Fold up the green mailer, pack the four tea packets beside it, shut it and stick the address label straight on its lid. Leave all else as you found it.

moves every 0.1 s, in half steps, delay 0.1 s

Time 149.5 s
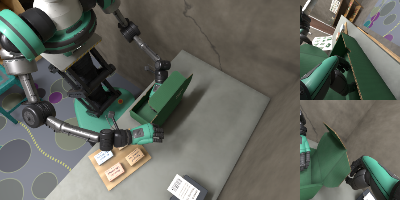C561 R507699315554583513581445518004t515538623i521556625m504557625r487559621l472560609e386685330 L513735367529592475556505583046t513480623i519417625m504420625r488419621l473417609e472700467

R463514533501522502500i500504501
R464516535500526500500t500490503i500505501m500504501r500502500l500502500
R469514539500526500500t500492502
R473514541500522500500t501491501i500503500m500503500r500503500l500503500
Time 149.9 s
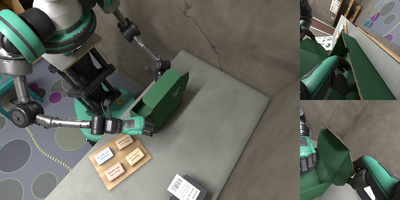C561 R498701322555583503583445505008t514536624i521559625m504559625r487560621l472562609e372687331 L513735367529592475556505583046t513480623i519417625m504420625r488419621l473417609e472700467

R476518541501518502500m500502500r500502500
R487522540501512502500t502492500i500504500m500504500r500504500l500504500
R508522537t502493500i500503500
R527518535t501497500i501504500m500504500r500503500l500504500
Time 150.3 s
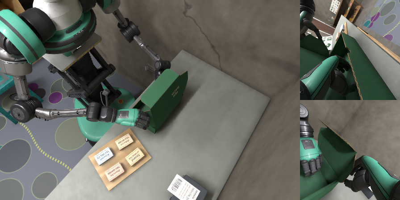C561 R493703331556583497583444495020t515527625i520562625m504562625r487563621l472565609e366694340 L512735367529592475556505583046t513480623i519418625m504420625r488419621l473417609e472700467

R537512529t500501500i501505501r500502500
R543506523i501506501m500502500r500502500
R539502515
R530504510i501505501m500501500
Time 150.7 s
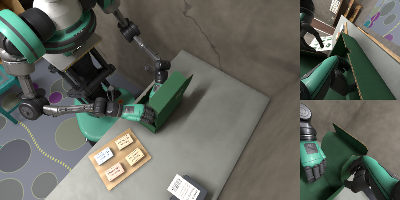C561 R499704336555583497583445495024t515527625i521565625m504565625r487566621l472568609e371697344 L513735367529592475556505583046t513480623i519418625m504420625r488419621l473417609e472700467

Ri501503500
hold
Rm501503501
hold
R498504497500496500500t500499500i500502500m501506501r500502500l500502500
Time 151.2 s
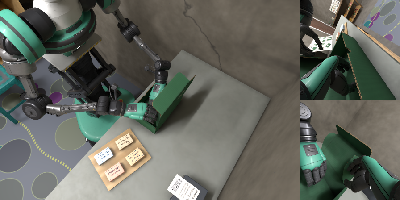C561 R501705337555583497583445495025t515527625i522568625m504565625r487567621l472568609e374698345 L512735367529592475556505583046t513480623i519418625m504420625r488419621l473417609e472700467

R478506497500494503500
R465504507493486508500t500497500i499503500m500508500r500504500l500504500
R462498526485476516500m499504500
R470494540478470524500t500496499i499504500r500504500l500504500 L506530505
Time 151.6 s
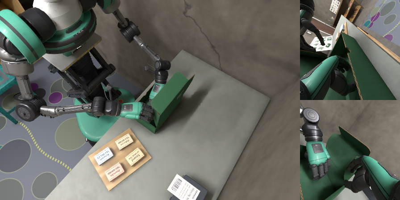C561 R495705339553585498585447504031t515525625i521570625m505572626r487569622l472571609e369696342 L513735367529592475556505583046t513480623i519418625m504420625r488419621l473417609e472700467

R480492550475468527500t500497500i500502500r500502500 L506528505t502506502i502501501
R490492543477472522500 L506514505507498500500t502508502m500499500r500499500l500499500
R495494526486482515500t500499500i500499500r500501500 L506494505
R500500510493490508500i500499500 L508470504506498498500t503508501
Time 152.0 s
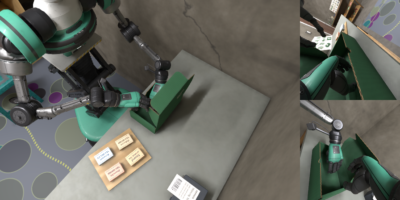C561 R490703348539592492589464529036t515522625i521573625m504573626r487572621l472574609e370690334 L513735367529593476555504583050t513483624i519416625m504419625r488419621l473417609e472700467

R505502506495494504500m500499500 L508446507t502504500i502503500r500499500
R514510512491488504500t500499500i500501500m500501500r500501500l501502500 L507430520500498500500t501500500i501500500r500502500l500502500
R530520520484476509500 L513422538500498500500t500493499i500502499m500502499
R546532528477464512500t500498500i500502500m500502500r500502500l500502500 L525424549498494504500t500498500i500502500m500502500e514492522
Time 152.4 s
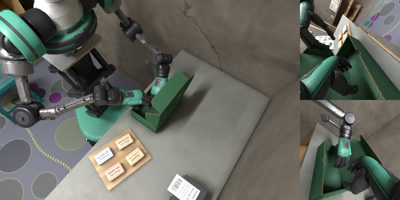C561 R492705350536593490587470539036t515521624i521572625m504573626r487573622l472575609e374689332 L515723371530593478554502584054t515488625i521419626m504419625r488419621l473417609e475699468

R558540534471456515500 L534436555493488510500t500495500i500505500m500504500r500503500l500503500
R558546534469456516500t500497500i500503500m500502500r500503500l500502500 L536448558488482517500t500492499i500505500m500503500r500506500l500506500
R551550531474460515500l500502500 L541460561481474522500t500498500i500502500m500502500r500502500l500502500
R537558525480470510500t500496500i500503500m500503500r500504500l500504500 L543466563478470527500t500496500i500505500m500505500r500505500l500505500
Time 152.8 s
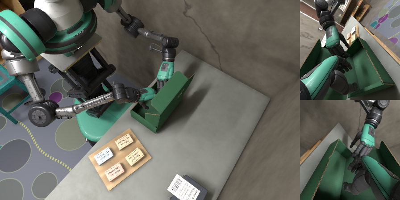C561 R504714357530593480573491568041t515519624i521575625m504575626r487575622l472577609e391685331 L522710382524594474544513589042t515481624i521424625m504423625r488424621l473422609e477698474

R518564514489484506500i500502500 L544470562476468528500t500497500i500505500r500505500l500505500
R505566504496494501500t500496500i500504500m500504499r500504500l500504500 L546472558479470526500m500505500e479508516
R500566500i500503500 L546476551481472522500t500496500i500505500m500505500r500504500l499505500
R500560500t500497500m500503500l500502500 L546482541482476519500t500497500i500505500m500505500r500504500l499505500
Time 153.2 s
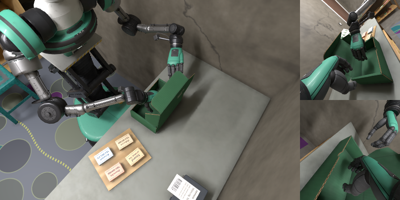C561 R507728359528593477565500576048t515515624i521578625m504578625r487579622l472581609e399685335 L531703395513592463519535592034t515478624i521429625m504428625r488429621l473427609e473699480

R500548500i500501500 L546484531484478515500t500497500i500505500m500505500r500504500l500505500
R500536500 L545486526484480512500t499496500i500505500m500505500r500504500l500505500
R498530501 L544486522486482511500t499496500i500505500m500505500r500504500l500504500
R496532498 L534490515490488507500t500496500m500504500r500504500l500503500
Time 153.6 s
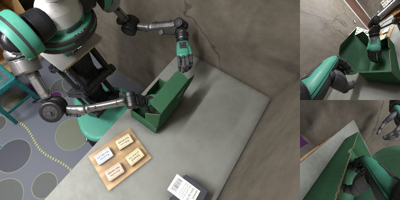C561 R508735360530593477565498576051t515513624i520578625m504580625r487580622l472582609e398688338 L541700402509588453500547588024t515474624i521435625m504434625r488434621l472433609e471700481

Ri502503501 L519496506t500496500m500503500
R496530495t502501500i502504501 L507502500500498500500t501493498i500504499m500502499
Lt501486496i500508498m500504499
Rt503501501i503505502 Lt500499500i500501500m500501500
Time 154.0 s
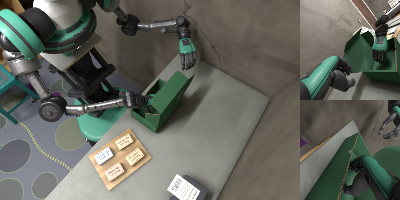C561 R508736360531592477565497576052t513512624i519577625m504580625r487580622l472582609e398688338 L544698403510586451495550587014t515467623i521439625m504438625r488437621l473435609e472699480

Ri503506502 Lt500497500i500501500m500501500
R496530495499500506500t503501501 L505504496t499507503i500495502m500498501
Rt503501500i504507501 L506504495i500497501
Rt504501500 Lt500504501
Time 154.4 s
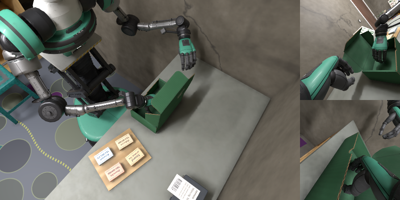C561 R508735360531592478565497576051t514513625i519577626m504580625r487580622l472582609e398688338 L544699403510587451495550587011t515466624i521440625m504439625r488437621l473435609e472700480

Ri505508501 L506502498
L506502498
Ri504509500
Ri504509500 L506502498t500499500i500501500m500501500r500501500l500501500
L523502490498502504500
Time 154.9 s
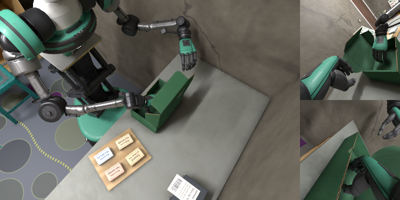C561 R508735359531592478565497576051t515513624i521578625m504580625r487580622l472582609e398688338 L544699403510587451495550587015t515468624i521438626m504438625r488437621l473435609e472699480

Ri504509501 L547502479496506505500t500498500i500502500m500502500r500501500l500502500
Rt504500501 L574500472492508506500t500496499i500503499r500503500l500502500
Ri504509501 L588500464490508507500t500499500i500503500m500502500r500501500
Ri504510501 L572502453492506506500t500497499i500502499r500503500l500502500
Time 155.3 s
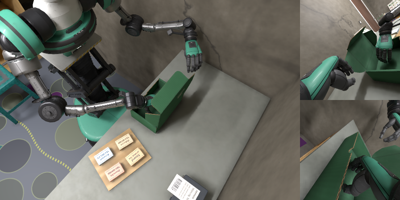C561 R508735359531592477565497576051t515514624i521579625m504580625r487580622l472582609e398688338 L552698399505585448497553585011t515466624i521440626m504440625r488439621l473437609e481695475

L546502445495504504500t501492498i500505499m500502499l500502500
Rt503499500 L520502437t499500500i500501500m500501500
L502502433t500496499i500503499m500502499
Ri504511500 L486504448500496500500t499504502i500498501m500501501
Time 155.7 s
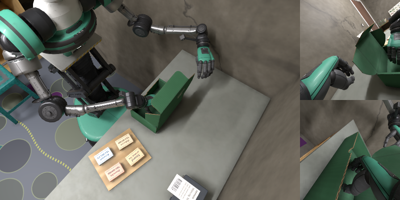C561 R508735359531592477565497576051t515514625i521579625m504580625r487580622l472582609e398688338 L562698388500583444499556583003t516461623i521444625m504442625r488441621l473439609e491687465

L474504469500494500500t500502501
L466508495500490500500i500497501m500499500
Rt503498500i504511501 L460508513500486500500t500501500i500498500r500499500l500499500
L458510524500480500500t500501500e436548531
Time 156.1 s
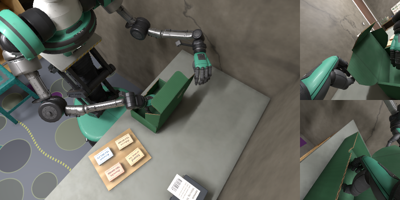C561 R508735359531592477565497576051t515514624i521579625m504580625r487580622l472582609e398688338 L557699381503583444495556583006t515464624i521443626m504442626r488441621l473439609e486691463

Ri504512501 L459512526500476500500t500502500i500498500m500498500r500498500l500498500
L456514521498476501500t501502500
Ri504513500 L453516518498476501500t502504500i500498500m500498500r500498500l500498500
L454520515500482500500t503504500i500498500m500498500r500498500l500498500e435524534
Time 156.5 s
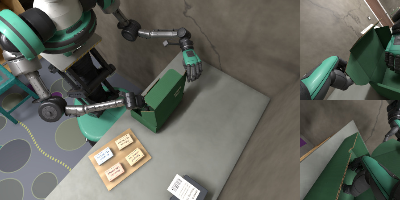C561 R508735359531592478565497576051t515514624i521579625m504580625r487580622l472582609e398688338 L548700387512583445481556581010t513465624i521441625m504440625r488440621l473438609e472701470

Ri504514500 L456522508501488502500t503505501i500498500m500498500r500498500e454514542
Rt503497501 L464522492t503506501i500497500m500497500r500497500l500497500e468508527
L471520475t503506501i500496500m500497500
L478514461t500503500i500495500m500496500r500497500l500497500
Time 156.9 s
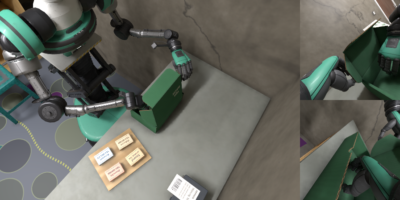C561 R508735359531592477565497576051t515514624i521579625m504580625r487580622l472582609e398688338 L538703389518583447473556578016t516470624i521439625m504438625r488437621l473435609e461704477

L486508455t499500500i501494501e504500489
L493504458t498500500i501493501r500497500l500498500e510498490
L498502464r500498500
L502502476m500498501
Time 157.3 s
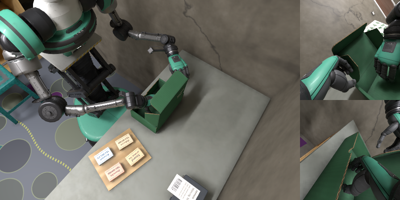C561 R508735359531592477565497576052t515514625i521580625m504580625r487580622l472582609e398688338 L535704382517583447473556578022t515472625i521435625m504435625r488434621l473433609e460705475

Rt504497500 L503502488i501497500
Lm500497501
Li500499500
Li500501500m500497501
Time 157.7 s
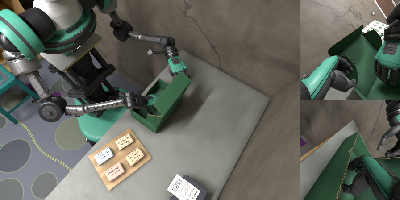C561 R508735359531592477565497576052t515514624i521580625m504580625r487580622l472582609e398688338 L534704379518583447473556578025t515473625i522431625m504435625r488433621l473432609e461705474

Ri503513501 L502504506500502500500t500502500i500499500m500494501r500498500l499498500
Rt504496501 L498504524500504500500
L495502544503506500500t500503500m501492501r500497500l500496500
L495494556507508502500m500497500
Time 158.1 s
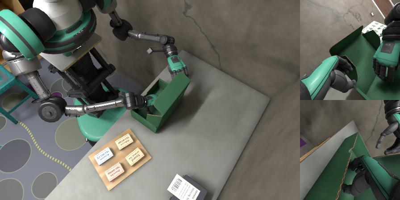C561 R508735359531592478565496576052t515514624i521580626m504580625r487580622l472582609e398688338 L533704383517583446474556579028t515474625i521431625m504430626r488431621l472430609e460705476

Rt504496500 L493482570511508504500t500503499i499496500r500497500l500496500
L489472581516508505500i499496500
R497524500t504495500i503514499m500501500r500501500l500501500 L482474589520504507500t500504500i499496500m500498499r500496500l500496500
R500504500t504494500 L476488594523494510500i500498500l500497500e486488558
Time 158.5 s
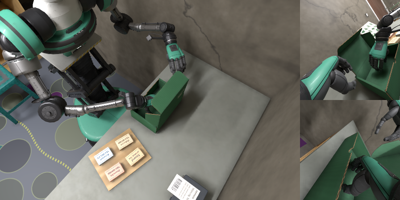C561 R508735359531592478565496576052t515514624i521581626m504580625r487580622l472582609e397688338 L530700399513588454478548585034t515477624i521427625m504428626r488428621l473426609e461703487

R502480503t504493500i504514499m500502500r500502500l500502500 L471504595526484511500t500505500i500496500m500496500r500495500l500495500e463492553
R502456506498502504500i502507499 L466514591526474511500
R496432508t498500500i498494500m500502500r500502500l500502500 L465528587526466511500t500505500i500496500m500496500r500496500l500496500
R486420511500502500500t496503500i497490500 L471552577528460514500m500496500r500497500l500497500
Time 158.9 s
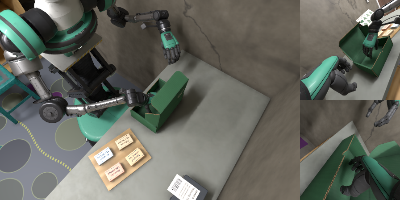C561 R508729360528593477565499576067t519507624i524595625m504582625r487582621l472585609e399687337 L523701420511595471462531587043t514482624i521423625m504424625r488423621l473421609e454700499

R473414508503508500500t497505500i497497501r500503500l501502500 L483566560526458515500t501504500i500497500m500496500r500497500l500497500
R455422497508522501500t498501500i499496500m500502500 L494568542524460515500
R437440483517538502500t499498500i499499500m500503500r500503500 L498554527518470511500
R424462472522548503500l500502500 L498532514510484507500t500501500r500499500
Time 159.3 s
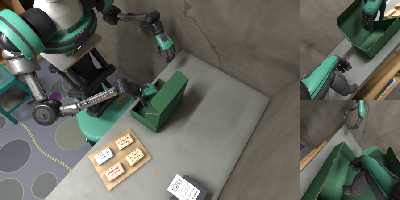C561 R500712361526594478574496568060t515510624i521587626m504584625r487585621l473587609e395684332 L520714432506599491436510576051t515486624i521420625m504420625r488420621l473418609e442700503

R419476466524552502500t500497500i500501500m500503500r500502500l500501500e416516496 L498514504504494502500
R418480462524554502500t500498500l500501500
R423484455522556503500t500497500i500502500m501503500r500503500l500503499
R430486447520558503500i500502500
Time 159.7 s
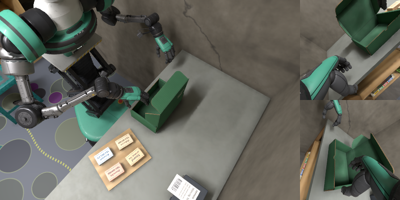C561 R483706353518597486593487533065t515507624i521587625m503587625r487587622l473588609e377687330 L519717434504600495432507573052t515487624i521420625m504420625r488419621l473418609e440700503

R437488440520558503500t500497500i500503500m500502500r500503500l500502500
R444490432518558501500i500502500
R451492432516554501500t500498500i500502500m500502500r501502500l500501500
R459494443511544502500t500498500l500502499
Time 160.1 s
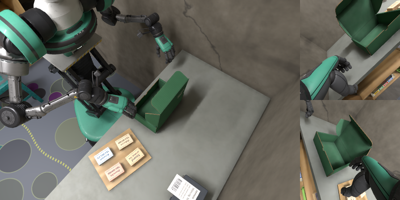C561 R470703341514599494598486490070t515504625i521590625m504589625r487590622l472591609e362686331 L519717434504600495432507573052t515487624i521420625m504420625r488419621l473418609e440700503

R470498460507532502500
R486500481503516500500
hold
hold
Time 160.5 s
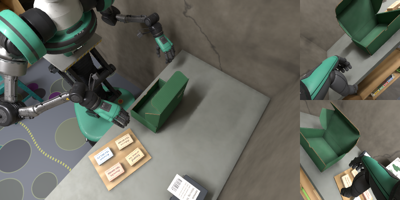C561 R464702334513599496595487471073t515503625i521590625m504591625r488591622l473590609e356685331 L519717434504600495432507573052t515487624i521420625m504420625r488419621l473418609e440700503

Rl499503499
hold
L498498501
R499502498 L497498502
L497498502
hold
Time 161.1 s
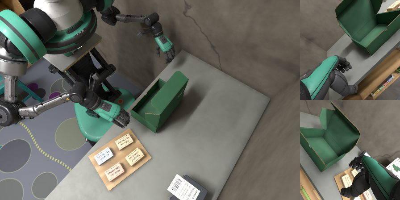C561 R464703334513599496595487471073t515503625i521590625m504591625r488591622l473591609e355685331 L519717434504600495432507573052t515487624i521420625m504420625r488419621l473418609e440700503

hold
R492506479496512505500i500499500m500499500r500499500l500501500
R479514453493526510500t500504500i500498500r500496500l500499500
R468522424489540516500t501516500i500492500m500496500
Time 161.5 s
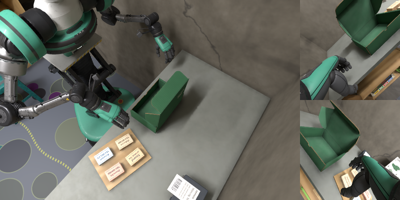C561 R463703332511599495594488468073t515503625i521590625m504591625r488591622l473591609e355685331 L519717434504600495432507573052t515487624i521420625m504420625r488419621l473418609e440700503

R460530405486550521500t500504500i500497500
R458532394485554524500t500510500i500494500m500495500
R459530396487554525500t499494500i500502500m500499500
R465524414490546520500
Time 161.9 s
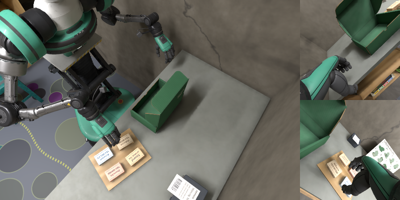C561 R455709312493599485579496439060t515511625i521585625m504587625r488587622l473590609e356685331 L519717434504600495432507573052t515487624i521420625m504420625r488419621l473418609e440700503

R474518439494532515500
R486510468496516508500
hold
R500500500498502501500
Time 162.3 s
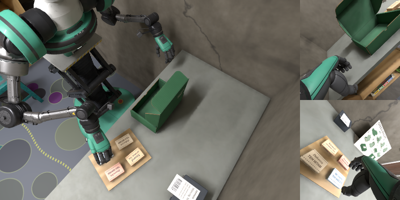C561 R448713299479596484561501421065t514507625i521587625m504586625r488587622l473590609e361685330 L519717434504600495432507573052t515487624i521420625m504420625r488419621l473418609e440700503

hold
hold
R499524498
R499548498
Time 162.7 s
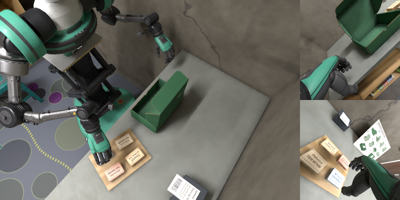C561 R448713299478596484561500421065t514507625i521587625m504586625r488587622l473590609e361685330 L519717434504600495432507573052t515487624i521420625m504420625r488419621l473418609e440700503

R497562500
R497564500
R498560501
R500550500t501501500i500499500m500499500r500499500l500498501
